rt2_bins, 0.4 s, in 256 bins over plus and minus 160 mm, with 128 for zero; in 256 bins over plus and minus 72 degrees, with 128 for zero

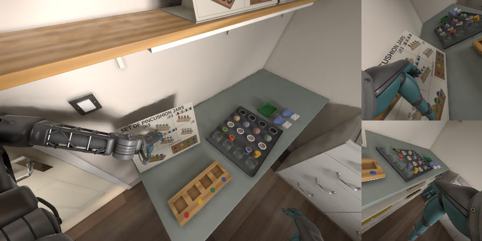R 383 -330 140, 0 0 -100, 100 1 0, 96, tips 15 -12 123, 21 106 124, 4 106 125, -13 107 122. L 394 284 165, 1 1 -100, -100 0 -1, 96, tips 15 12 123, 21 -106 124, 4 -106 125, -13 -107 122. Base. Head 30 53. Camera 225 37 751, 53 30 -79, 50 -87 0

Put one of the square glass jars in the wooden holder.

0 128 128 128 128 128 128 0 128 128 128 128 128 128 128 128 128 128 128 128 128 128 128 128 128 128 0 128 128 128 128 128 128 128 128 128 128 128 128 132 126 129 128 128
